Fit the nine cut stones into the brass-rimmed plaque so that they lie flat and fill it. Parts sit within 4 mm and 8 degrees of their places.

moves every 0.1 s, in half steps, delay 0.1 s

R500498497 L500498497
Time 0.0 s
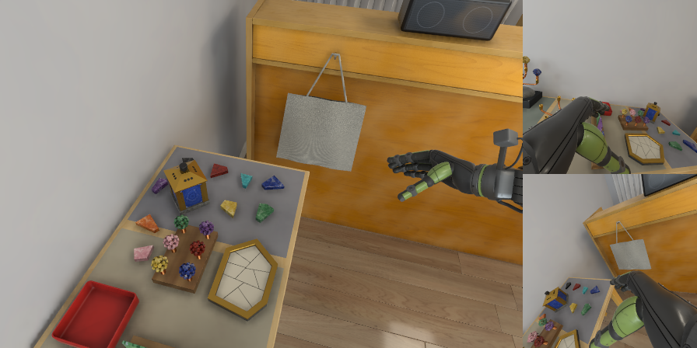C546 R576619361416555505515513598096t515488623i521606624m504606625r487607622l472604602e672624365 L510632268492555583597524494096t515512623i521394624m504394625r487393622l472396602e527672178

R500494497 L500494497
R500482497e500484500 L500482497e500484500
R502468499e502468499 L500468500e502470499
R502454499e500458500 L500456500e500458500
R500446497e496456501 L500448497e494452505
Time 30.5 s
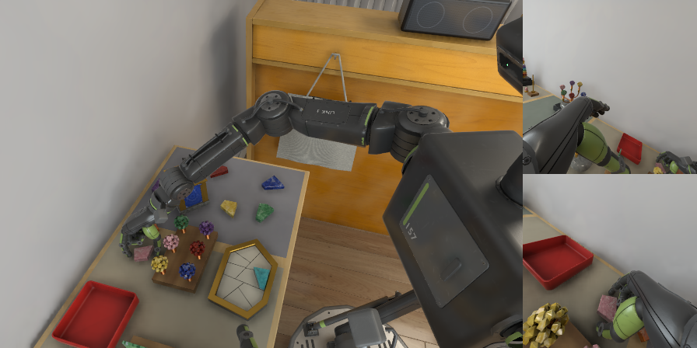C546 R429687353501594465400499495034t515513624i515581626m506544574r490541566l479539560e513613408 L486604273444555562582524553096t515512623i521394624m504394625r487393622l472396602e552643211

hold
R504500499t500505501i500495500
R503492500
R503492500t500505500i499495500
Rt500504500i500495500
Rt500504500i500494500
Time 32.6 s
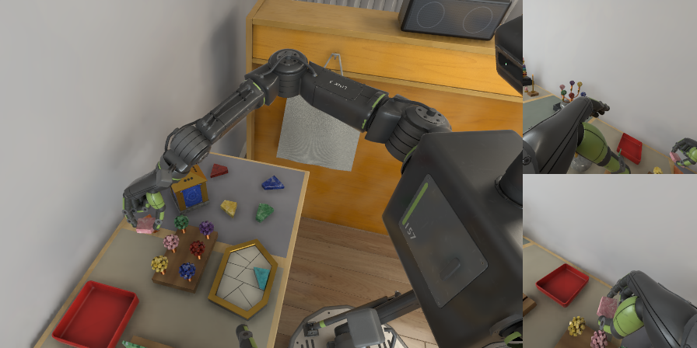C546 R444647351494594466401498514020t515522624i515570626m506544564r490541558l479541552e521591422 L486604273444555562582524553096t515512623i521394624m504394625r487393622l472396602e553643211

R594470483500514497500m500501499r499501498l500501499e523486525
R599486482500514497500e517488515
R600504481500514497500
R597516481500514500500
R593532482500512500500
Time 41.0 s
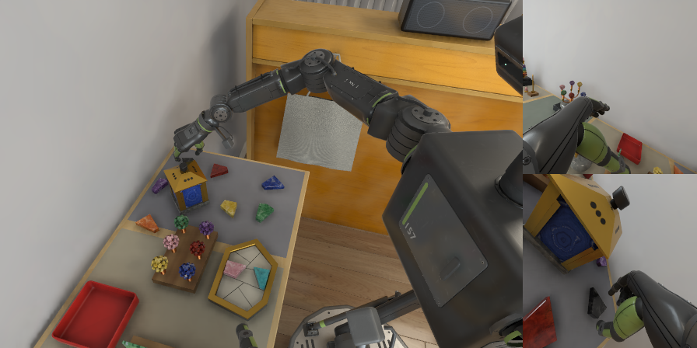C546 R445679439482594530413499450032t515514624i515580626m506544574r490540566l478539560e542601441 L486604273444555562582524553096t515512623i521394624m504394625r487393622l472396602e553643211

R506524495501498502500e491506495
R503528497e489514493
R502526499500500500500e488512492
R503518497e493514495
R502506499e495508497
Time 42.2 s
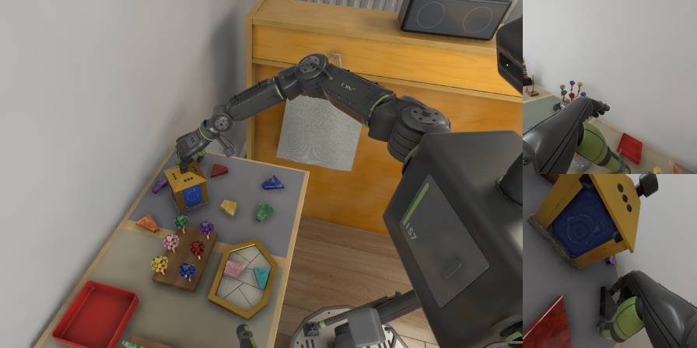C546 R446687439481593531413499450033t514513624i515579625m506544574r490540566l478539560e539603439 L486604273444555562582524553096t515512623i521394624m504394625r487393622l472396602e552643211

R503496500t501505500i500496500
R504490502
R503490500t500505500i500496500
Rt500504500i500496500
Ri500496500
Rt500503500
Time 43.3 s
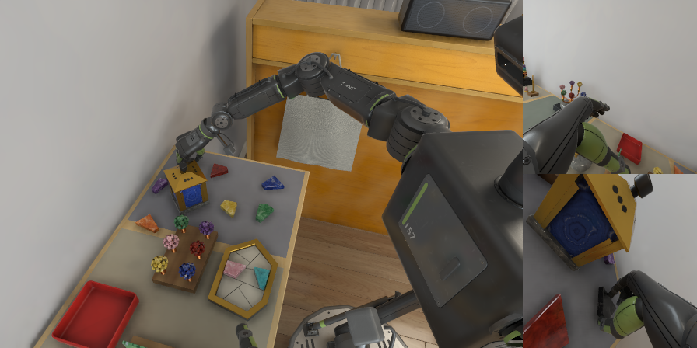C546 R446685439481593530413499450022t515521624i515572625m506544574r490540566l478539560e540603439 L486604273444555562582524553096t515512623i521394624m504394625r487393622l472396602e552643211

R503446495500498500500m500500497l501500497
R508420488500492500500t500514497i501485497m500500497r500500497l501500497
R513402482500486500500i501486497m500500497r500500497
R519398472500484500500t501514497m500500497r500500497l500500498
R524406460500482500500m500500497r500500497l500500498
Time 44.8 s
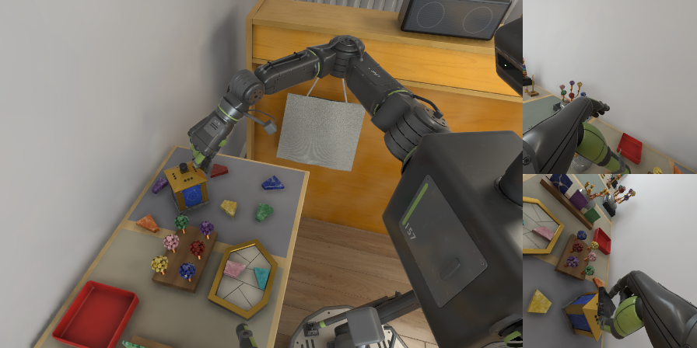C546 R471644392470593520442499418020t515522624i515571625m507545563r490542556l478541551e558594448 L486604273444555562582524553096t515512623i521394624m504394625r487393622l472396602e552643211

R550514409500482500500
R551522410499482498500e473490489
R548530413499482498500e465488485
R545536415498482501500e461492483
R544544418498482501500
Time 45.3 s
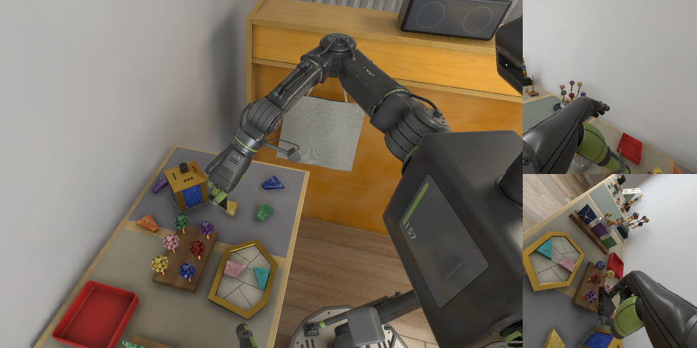C546 R484651367467593515457499410020t515522624i515571625m507545563r490542556l478541551e550592444 L486604273444555562582524553096t515512623i521394624m504394625r487393622l472396602e552643211

R545550422500482500500
R543558426500482500500
R540564429500482500500
R537566431500482500500
R535564436498482501500
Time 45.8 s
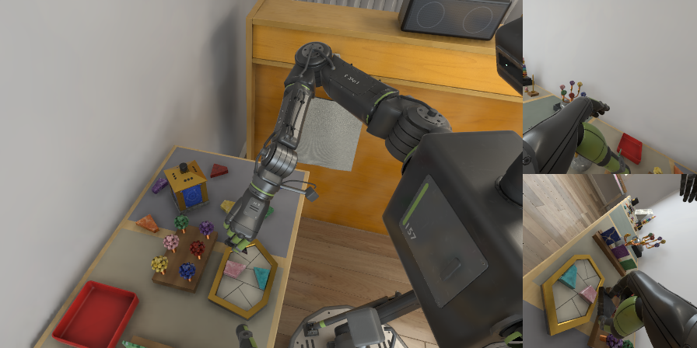C546 R494666349466593510471500404020t515522624i515571625m507545563r490542556l478541551e538595438 L486604273444555562582524553096t515512623i521394624m504394625r487393622l472396602e552643211

R531550446498486501500
R524530460500490500500
R514514479500494500500
hold
hold
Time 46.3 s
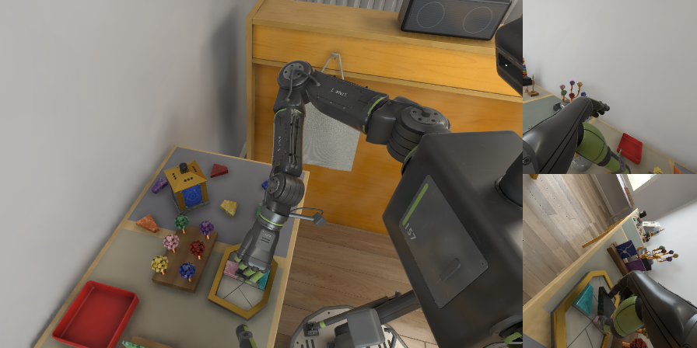C546 R500676338465593506481499402020t515522624i515571625m507545563r490542556l478541551e528604430 L486604273444555562582524553096t515512623i521394624m504394625r487393622l472396602e552643211

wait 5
R501498502
hold
hold
R503498500
hold
R503500500
R506504501501504504500
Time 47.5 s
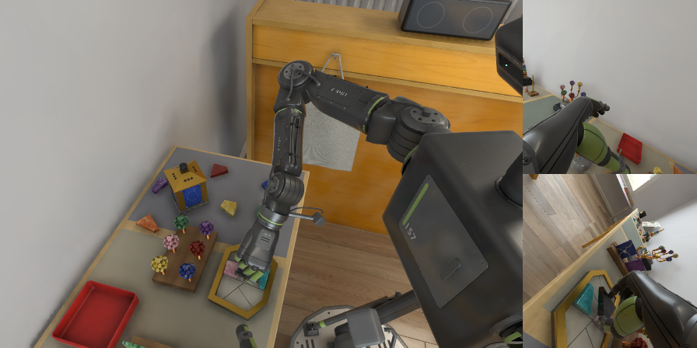C546 R499676338465593506481499402020t515522624i515571625m507545563r490542556l478541551e528604430 L486604273444555562582524553096t515512623i521394624m504394625r487393622l472396602e552643211

R509506498499510508500
R506510498e499518496
R503518500500502503500
R502518499
R503514500
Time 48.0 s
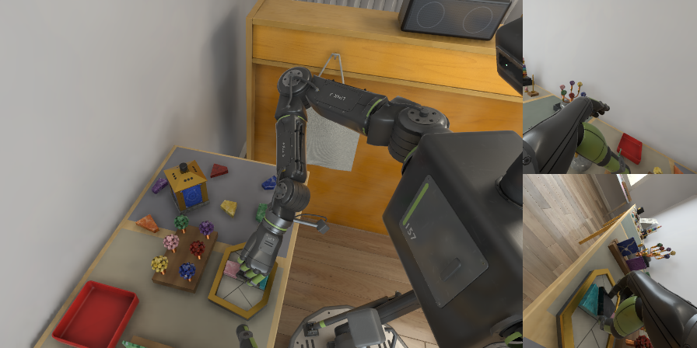C546 R500680338461592507477498403020t515522624i515571625m507545563r490542556l478541551e528609429 L486604273444555562582524553096t515512623i521394624m504394625r487393622l472396602e552643211

R504510505
R503506507500498500500
hold
hold
R501498502
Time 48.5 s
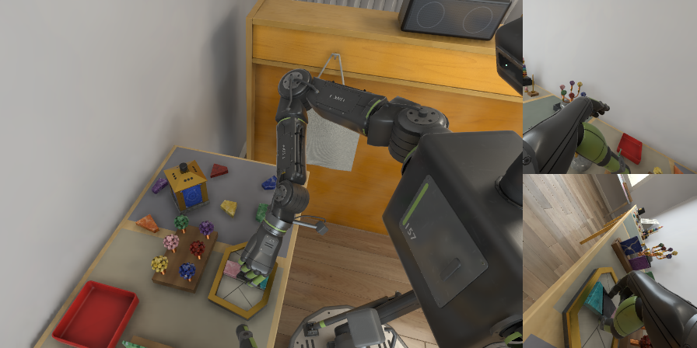C546 R500682339461592507478498403020t515522624i515571625m507545563r490542556l478541551e529610430 L486604273444555562582524553096t515512623i521394624m504394625r487393622l472396602e552643211

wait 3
R502500499t500507499i501493499
Rt499500500i500499500
Rt500498500i500502500
R503494500t500496500i500504500
R503488500t500490500i500511500m500499503r500499502l500499501
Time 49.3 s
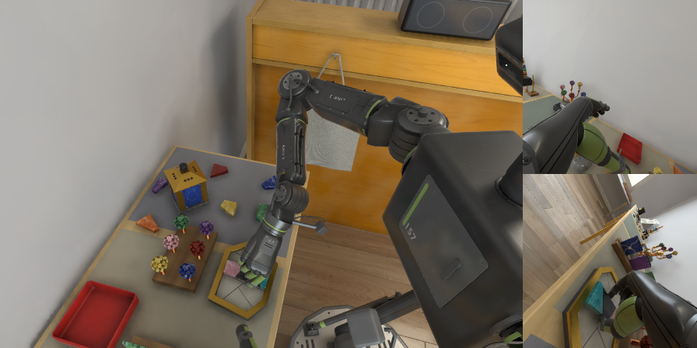C546 R500683339461592507478498403023t515520624i515573625m507545563r490542556l478541551e529610430 L486604273444555562582524553096t515512623i521394624m504394625r487393622l472396602e552643211

R503480500t500487500i500513500m500500506r500497503l501498505
R501464507499502498500t500490500i500509500m500500506r500499506l500499504
R495448519496506498500t500495500m500500506r500499504l500499503
R487436541491514495500t500499500m500499505r500500503l500500502
R482428563484524490500m500499504r500500502
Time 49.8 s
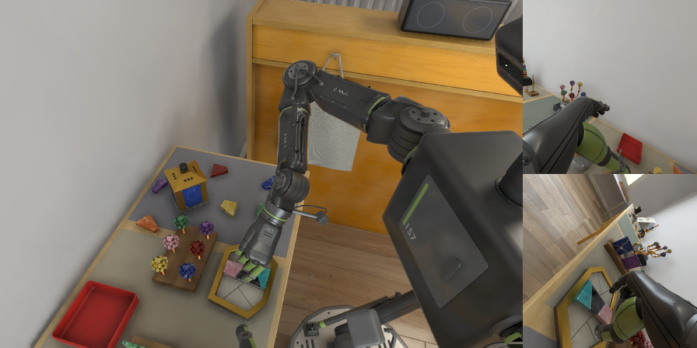C546 R499673342463593506474496403042t515508624i515585625m507544571r490540562l478540555e531605433 L486604273444555562582524553096t515512623i521394624m504394625r487393622l472396602e552643211

R479430579481530489500r500500502l501500502
R477438586484532493500r500500502
R473448591486532496500m500500501r500500502l500500502
R471456595489532499500r500500502l500500502
R471466598492532499500
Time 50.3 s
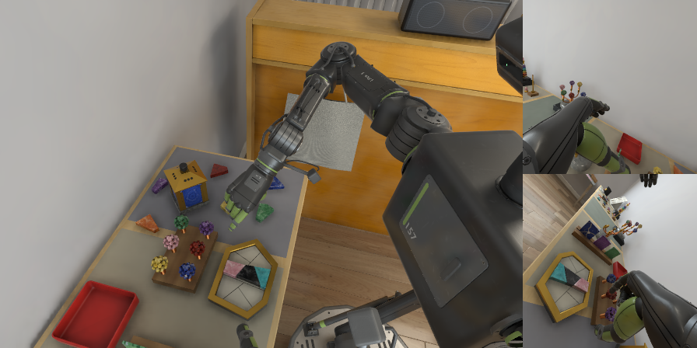C546 R492656368470595501445484418041t515508624i515585625m507543574r490540565l478539558e561598449 L486604273444555562582524553096t515512623i521394624m504394625r487393622l472396602e552643211

R472476599494534502500
R474488601497534503500
R474498601498534501500
R472510599500534500500
R471524598504536499500e521508501
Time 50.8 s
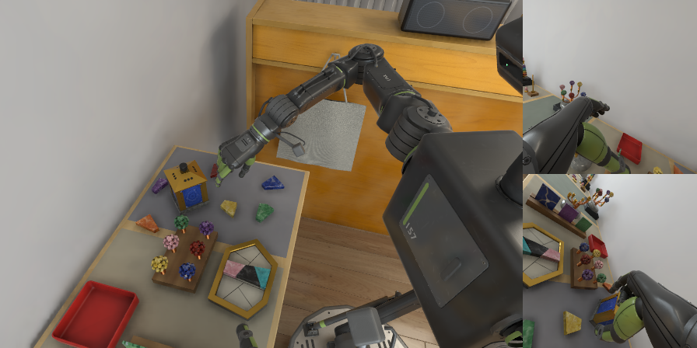C546 R483654396471595507422480441041t515508624i515585625m507543574r490540566l478539559e576601451 L486604273444555562582524553096t515512623i521394624m504394625r487393622l472396602e552643211

R472538592506536498500e507506499
R474546585507536497500e489502499
R476554576509534492500
R478562569511534491500
R477562564514534489500
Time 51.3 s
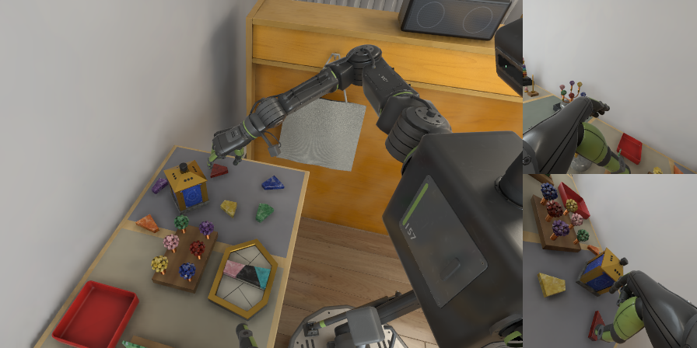C546 R477667418480596520407488466041t515508624i515585625m507543574r490540566l478539559e574601451 L486604273444555562582524553096t515512623i521394624m504394625r487393622l472396602e552643211

R480556558514532489500
R485542545512524490500e451494490
R491526533509516492500e462494492
R495510517506510498500e479496496
Re492500499
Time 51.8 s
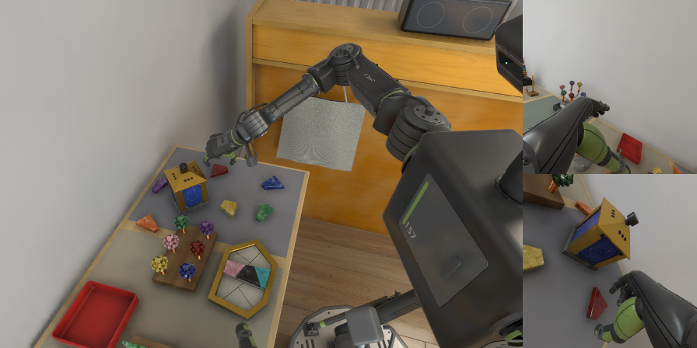C546 R472679432495594533401499489041t515508624i515585625m507543574r490540566l478539559e561600449 L485604273444555562582524553096t515512623i521394624m504394625r487393622l472396602e553643211

hold
hold
hold
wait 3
R502496496
hold
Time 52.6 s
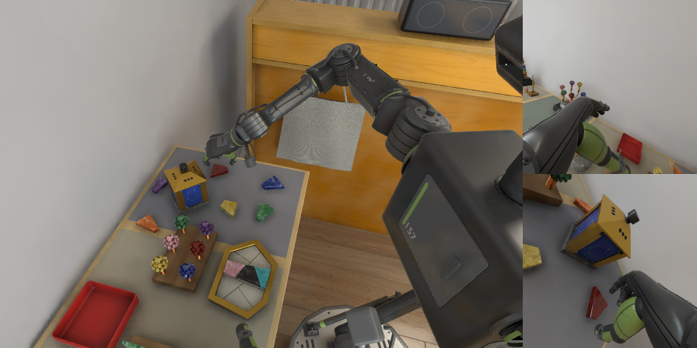C546 R472679432495594534401499489041t515508624i515585625m507543574r490540566l478539559e561600449 L486604273444555562582524553096t515512623i521394624m504394625r487393622l472396602e552643211

hold
hold
R503506497502498499500
R502514496
R502524496
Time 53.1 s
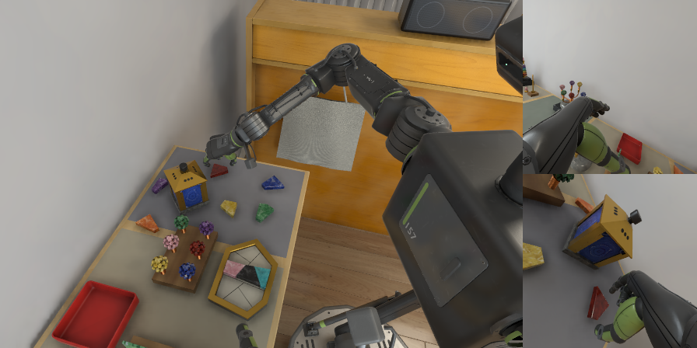C546 R472681431495594534401499488041t515508624i515585625m507543574r490540566l478539559e560600448 L486604273444555562582524553096t515512623i521394624m504394625r487393622l472396602e552643211

R503528497
R503526500
R502518499
R503508497
Rt501501500
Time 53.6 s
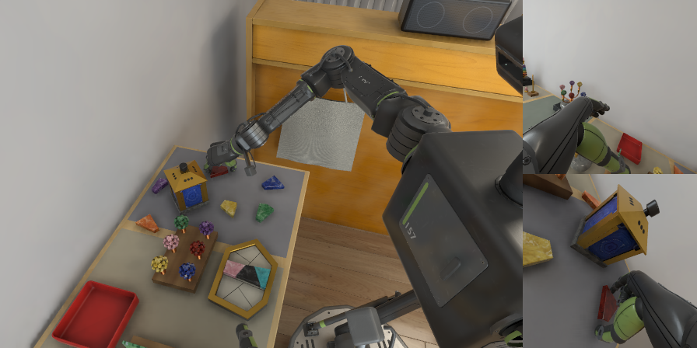C546 R472687431495594534401499488042t514507624i515585625m507543574r490540566l478539559e557601448 L486604273444555562582524553096t515512623i521394624m504394625r487393622l472396602e552643211

hold
Rt503501500
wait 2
R501496504t502505500i500495500
R499492506
R501490504t501505500i500495500
Rt500504500i500495500
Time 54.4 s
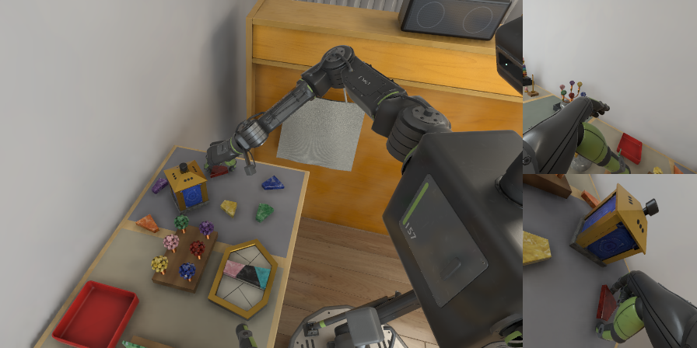C546 R472686432495594534401499488035t515512624i515581625m507543574r490540566l478539559e558601448 L485604273444555562582524553096t515512623i521394624m504394625r487393622l472396602e552643211

Rt500504500i500495500
Ri500495500
Rt500500501i500499500
Rt501505500i501494499m500500499
R500494497t501512499i501489499m500500497r500500497l501500497
R500486497t501515498i501486498
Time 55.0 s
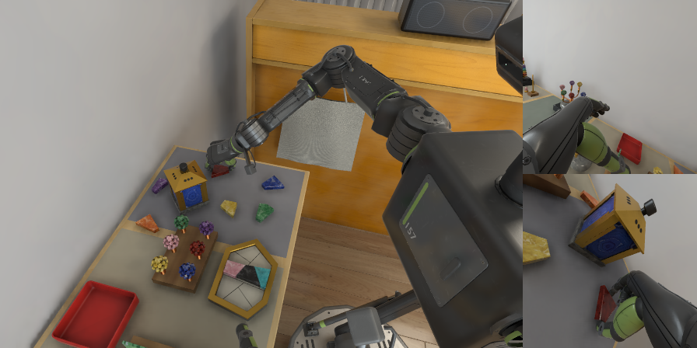C546 R472686432495594534401499488031t515514625i515577625m507543574r490540566l478539559e558601448 L486604273444555562582524553096t515512623i521394624m504394625r487393622l472396602e552643211

R502466496i501487498m500500497r500500497
R505444493500502500500t501516497i502485497m500500497r500500497l501500498
R511424476500508500500m500500497l501500498
R518414455500514500500m500500497r500500497l500500498
R527426432500518500500t500516498m500500497r500500497l500500498
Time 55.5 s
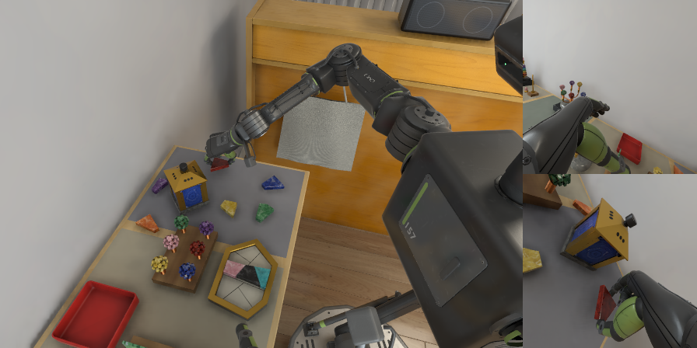C546 R474673428496594534400499492029t515515624i515576625m507543569r490540561l479539555e563599449 L486604273444555562582524553096t515512623i521394624m504394625r487393622l472396602e553643211

R535448413500518500500
R539468402500518500500m500500497r500501498l500501498
R541480398500520500500
R541490398500520500500e422488467
R541496398500518500500t501516498m500501498r500501499l500501499e411486459
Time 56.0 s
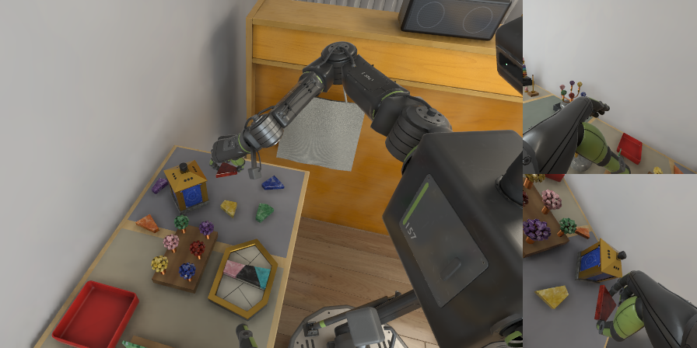C546 R482662407501594534400499508029t515515624i515576625m507543565r490540558l479540552e554598446 L486604273444555562582524553096t515512623i521394624m504394625r487393622l472396602e552643211

R541500398500518500500e403492447
R542504396499518498500e399498432
R544510398500518497500m500501499r499501499l500501499e398508418
R542514399500518500500e402518404
R541522401500518500500e408514392
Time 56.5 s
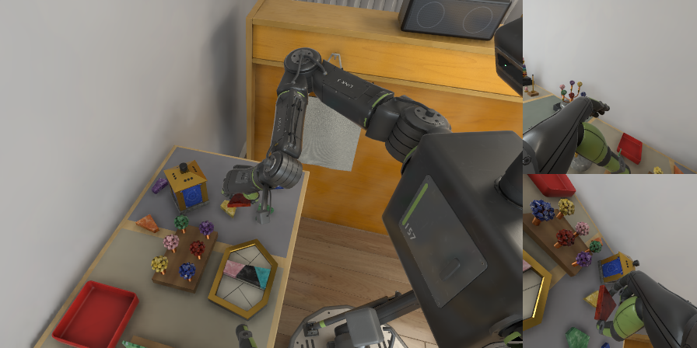C546 R495664376508594534404499526030t515515624i516576625m507545563r490542557l478542551e522598424 L486604273444555562582524553096t515512623i521394624m504394625r487393622l472396602e552643211

R540530403499518498500t502516497r500501499e416500380
R540536406499518498500e429492367 Le504498499
R539540412500518500500e445490367
R530536429500516500500e463494391
R522526451497510500500e483500424
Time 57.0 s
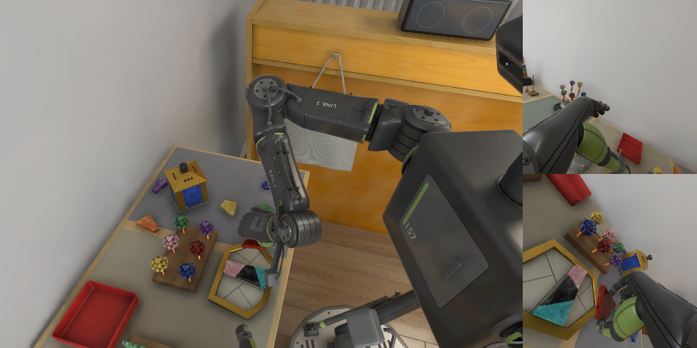C546 R506674351514594532409499542030t515516624i515576625m507545562r490543556l478542551e505598390 L486604273444555562582524553096t515512623i521394624m504394625r487393622l472396602e553643211

R512512477497506500500e493496462
Re500502490
R501498502
hold
hold
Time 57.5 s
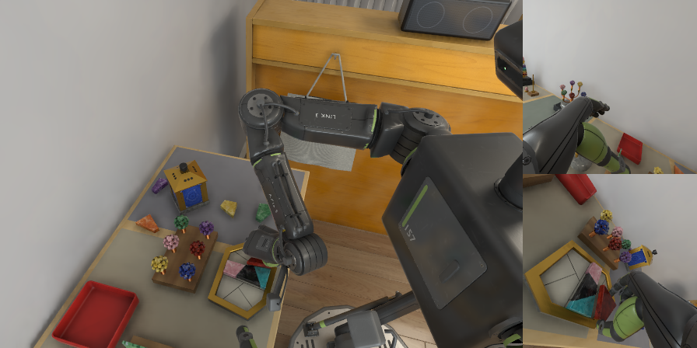C546 R508676347515594531411499546030t516516624i515576625m507545562r490543556l478542551e504598386 L486604273444555562582524553096t515512623i521394624m504394625r487393622l472396602e552643211

hold
hold
hold
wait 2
R501498504
R499498506
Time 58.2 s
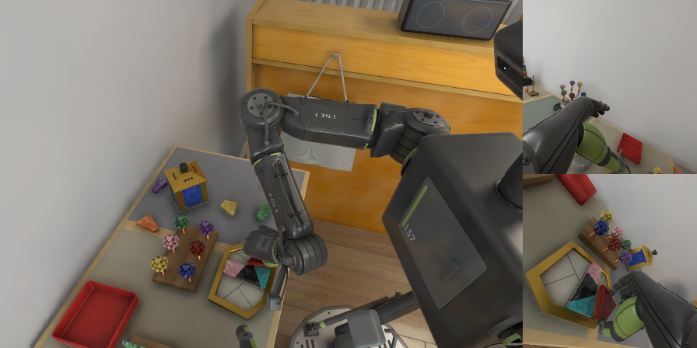C546 R508676346515594531411499546030t516516624i515576625m507545562r490543556l478542551e504598386 L486604273444555562582524553096t515512623i521394624m504394625r487393622l472396602e552643211

hold
hold
hold
R503502507500498500500
R504506512
R505512509
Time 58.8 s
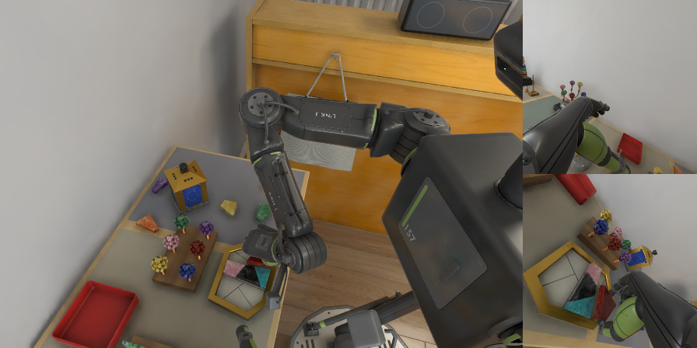C546 R507677347515594531411499545030t516516624i515576625m507545562r490543556l478542551e504598387 L486604273444555562582524553096t515512623i521394624m504394625r487393622l472396602e552643211

R501518504499500498500
R494516502499502498500
R488510502500504500500
R494506499
R503502495500498500500
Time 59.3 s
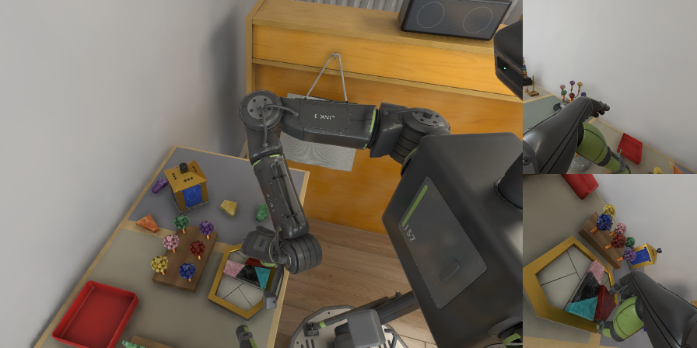C546 R506681349516594530412500547030t516516624i515576625m507545562r490543556l478542551e505601387 L486604273444555562582524553096t515512623i521394624m504394625r487393622l472396602e552643211

R505500496500496500500
hold
hold
hold
hold
R504500499t500508499i500492499
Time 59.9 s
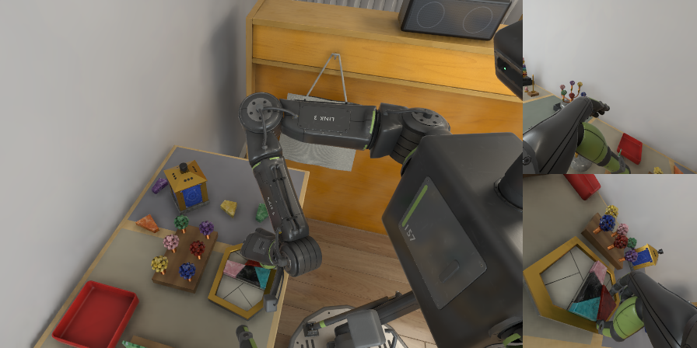C546 R506682348516594531411500545030t516516624i515576625m507545562r490543556l478542551e504601387 L486604273444555562582524553096t515512623i521394624m504394625r487393622l472396602e552643211

R505500496t501500500i500499500
R503498497t500498500i500502500
R503494500t500496500i501504500
R501488502t500494500i501507500m500499503r500499502l500499501
R500480503498500501500t500496500i500506500m500499506r500498506l501497503e500482503
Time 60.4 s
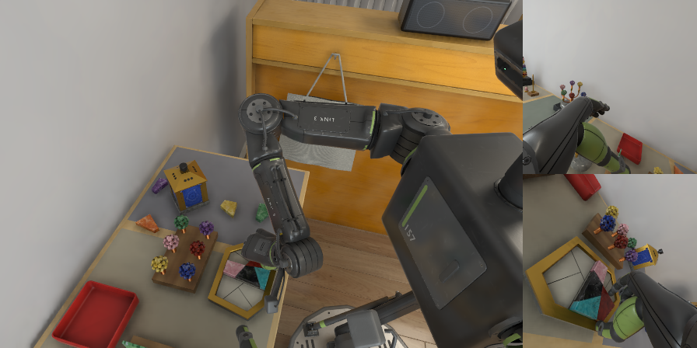C546 R507681347516594531411500545035t516512624i516579625m507545562r490543556l478542551e504601386 L486604273444555562582524553096t515512623i521394624m504394625r487393622l472396602e552643211

R494468505498502504500i499503500r500499505l500499504
R483456511495504507500m500500506r500499503l500499503
R470452524488506514500m500500506r500500502l501499506
R458452537483510524500t499501500r500500502
R451456550481514528500m500500503r500500502
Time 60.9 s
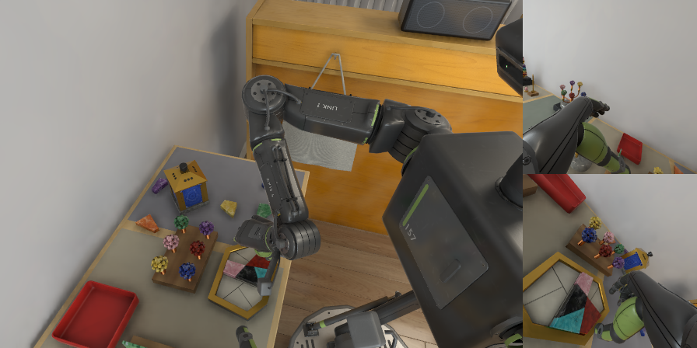C546 R501671350508597524413495549039t516509624i515584625m507544572r490541562l479539557e506594392 L486604273444555562582524553096t515512623i521394624m504394625r487393622l472396602e552643211

R449460564481516528500r500500502e537470584
R456468582483518527500r500500502
R466474594486518524500r500500502
R483482603489518519500r500500502
R497490605491520515500e576506591
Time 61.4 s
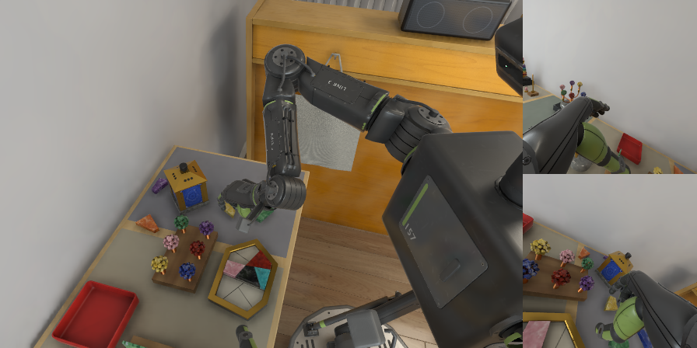C546 R488662374486599508426484565038t515510624i515584625m507544574r490541565l479539559e522589423 L486604273444555562582524553096t515512623i521394624m504394625r487393622l472396602e552643211

R511500606493520511500e581512578
R522506603495520507500e591530578
R535514598494520505500e604546578
R544522593494520505500e608546567
R556534586491520505500e613536550
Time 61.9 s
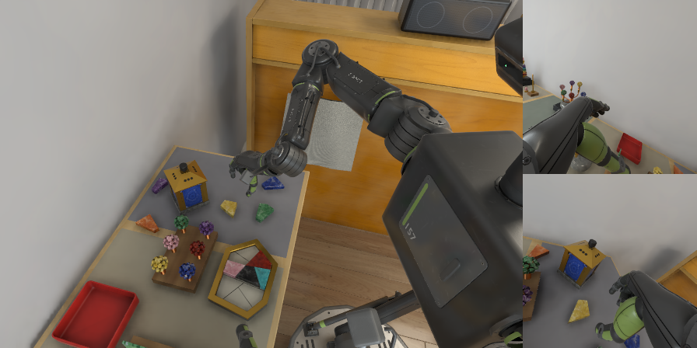C546 R493664399481598505439484578038t515510624i515584625m507544574r490541566l479539559e543595441 L486604273444555562582524553096t515512623i521394624m504394625r487393622l472396602e552643211

R567542574487520506500e619530540
R575544561482520507500e620520531
R579546550479518506500e616508520
R566536537482514507500e598498511
R550524524485510507500e573492505
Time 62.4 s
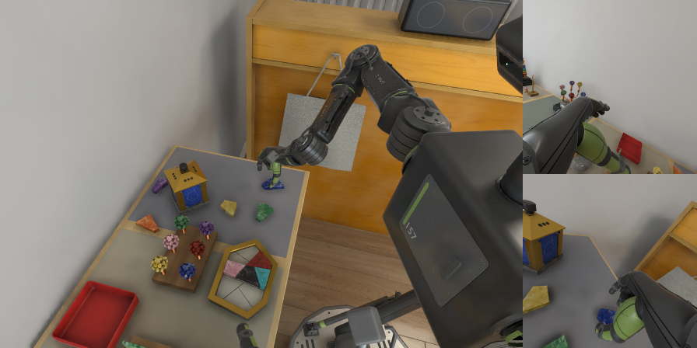C546 R511677416476597493455495589038t515510624i515584625m507544574r490541566l479539559e575602451 L486604273444555562582524553096t515512623i521394624m504394625r487393622l472396602e552643211

R527512511
hold
hold
R500498497499500498500
hold
